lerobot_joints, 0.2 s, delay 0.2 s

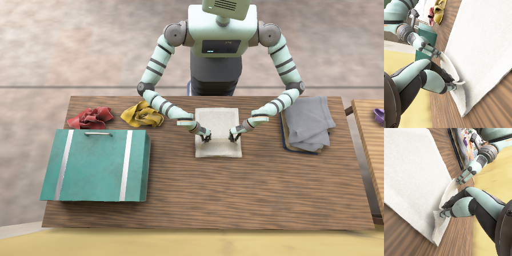R joints 60 44 -43 97 93 -72 -23, 561 -78 57, 33 0 -95, 3 100 1, 0, tips 12 33 106, 18 45 106, 5 46 107. L joints 56 45 -41 102 85 -67 -24, 560 82 57, 43 -1 -90, -4 100 -2, 0, tips 13 -30 105, 18 -43 105, 4 -44 106. Torso joints 181. Base. Camera 872 -132 1135, -33 -1 -94, -1 100 -1
{"right_j1.pos": 59.8, "right_j2.pos": 44.0, "right_j3.pos": -42.6, "right_j4.pos": 97.3, "right_j5.pos": 92.7, "right_j6.pos": -71.7, "right_j7.pos": -22.8, "right_grip.pos": 0, "right_thumb_x.pos": 12.5, "right_thumb_y.pos": 32.9, "right_thumb_z.pos": 106.1, "right_index_x.pos": 17.8, "right_index_y.pos": 45.2, "right_index_z.pos": 106.1, "right_middle_x.pos": 4.8, "right_middle_y.pos": 46.4, "right_middle_z.pos": 107.0, "left_j1.pos": 56.0, "left_j2.pos": 45.2, "left_j3.pos": -41.2, "left_j4.pos": 102.4, "left_j5.pos": 84.5, "left_j6.pos": -67.2, "left_j7.pos": -23.6, "left_grip.pos": 0, "left_thumb_x.pos": 12.6, "left_thumb_y.pos": -30.3, "left_thumb_z.pos": 105.2, "left_index_x.pos": 17.6, "left_index_y.pos": -42.5, "left_index_z.pos": 105.5, "left_middle_x.pos": 4.4, "left_middle_y.pos": -43.6, "left_middle_z.pos": 105.8, "t1.pos": 180.6, "forward.pos": 0.0, "left.pos": 0.0, "turn_left.pos": 0.0}

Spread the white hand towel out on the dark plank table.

{"right_j1.pos": 55.8, "right_j2.pos": 44.8, "right_j3.pos": -43.1, "right_j4.pos": 101.7, "right_j5.pos": 88.0, "right_j6.pos": -69.3, "right_j7.pos": -21.6, "right_grip.pos": 0, "right_thumb_x.pos": 17.9, "right_thumb_y.pos": 73.4, "right_thumb_z.pos": 84.1, "right_index_x.pos": 15.6, "right_index_y.pos": 20.6, "right_index_z.pos": 92.9, "right_middle_x.pos": 4.1, "right_middle_y.pos": 30.2, "right_middle_z.pos": 97.8, "left_j1.pos": 51.9, "left_j2.pos": 45.5, "left_j3.pos": -41.9, "left_j4.pos": 106.5, "left_j5.pos": 79.4, "left_j6.pos": -65.2, "left_j7.pos": -22.0, "left_grip.pos": 0, "left_thumb_x.pos": 17.1, "left_thumb_y.pos": -67.4, "left_thumb_z.pos": 84.4, "left_index_x.pos": 15.4, "left_index_y.pos": -19.5, "left_index_z.pos": 92.6, "left_middle_x.pos": 4.1, "left_middle_y.pos": -30.4, "left_middle_z.pos": 97.9, "t1.pos": 180.5, "forward.pos": 0.0, "left.pos": 0.1, "turn_left.pos": 0.0}
